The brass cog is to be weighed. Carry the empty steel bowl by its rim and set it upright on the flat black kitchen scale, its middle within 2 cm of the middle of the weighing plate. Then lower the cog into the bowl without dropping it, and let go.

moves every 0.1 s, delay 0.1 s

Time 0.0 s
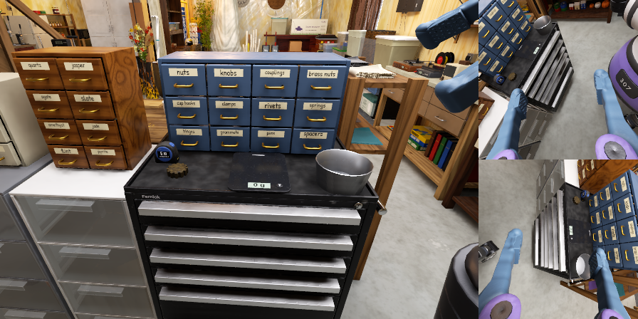C528 R546510314441568544529467590100e629533276 L439517285566557549552511416100e375551220

hold
R501504508500503500500
R502510520499508501500
R502516531498513501500
R503520537498517501500
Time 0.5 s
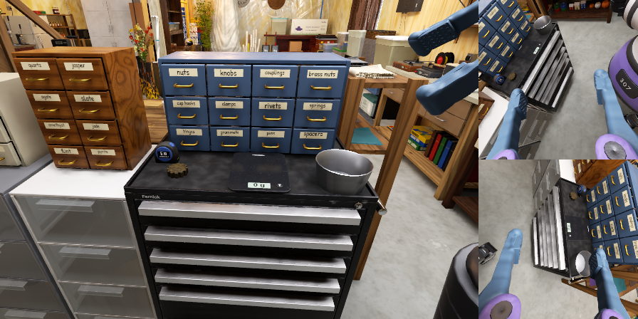C528 R547514322446568550540468586100e629533275 L439517285566557549552511416100e375551220

R503523540499518501500
R503524540499519501500
R503525539498519501500
R503526539498518501500
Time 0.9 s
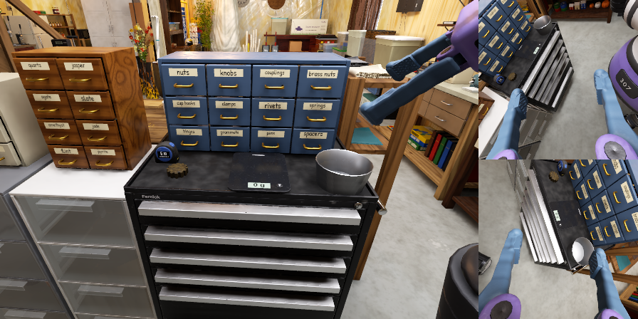C528 R548525340461569561562472573100e629529272 L439517285566557549552511416100e375551220

R503527538499518501500
R503529537499519501500
R502529536499519501500
R501530535498518501460
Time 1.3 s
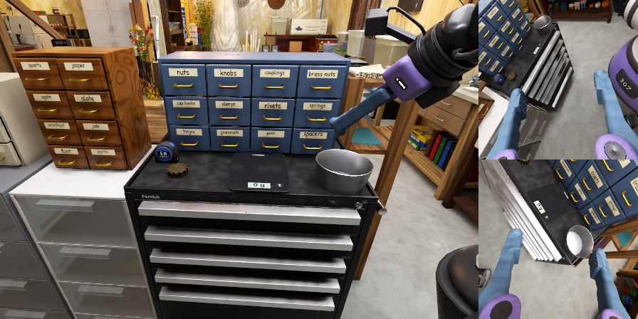C528 R549537356478570567581474553100e626519276 L439517285566557549552511416100e375551220

R502532534498518501460
R502533533499519501460
R502533532499519501470
R501533532499518501500
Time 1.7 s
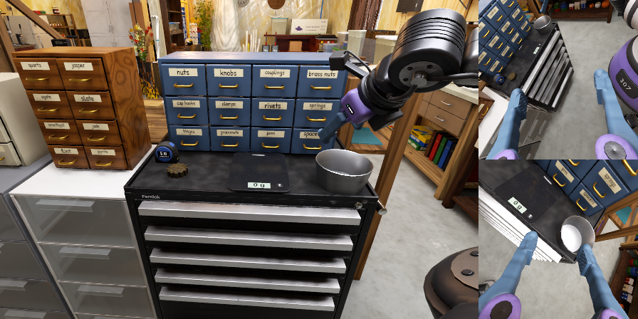C528 R550552371496572569593477530060e621511291 L439517285566557549552511416100e375551220

R501534531498518501500
R501535530498519501500
R501536529499518501500
R501535527499517501500
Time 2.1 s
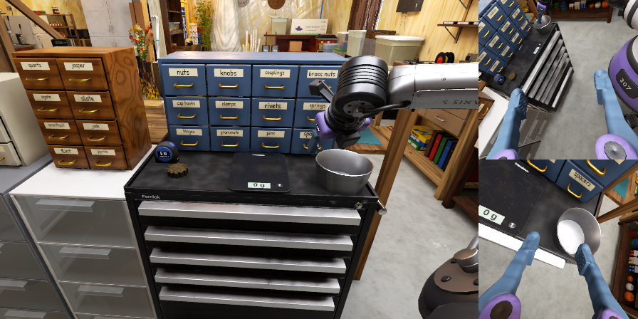C528 R551567384514574565598479504056e614517312 L439517285566557549552511416100e375551220

R501530522499515501500
R500524517499512501500
R500515510500507500500
R500506503500503500500
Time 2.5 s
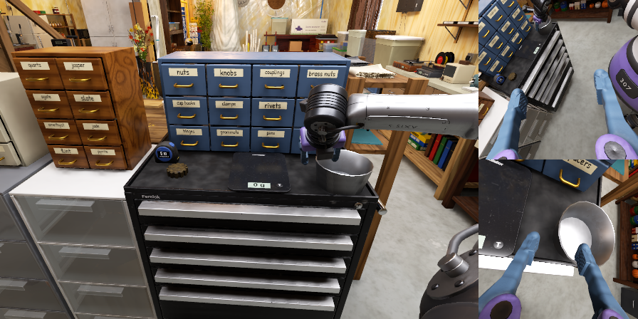C528 R551578392524576561597480486056e609531324 L439517285566557549552511416100e375550220

R500500500
hold
hold
R502506505
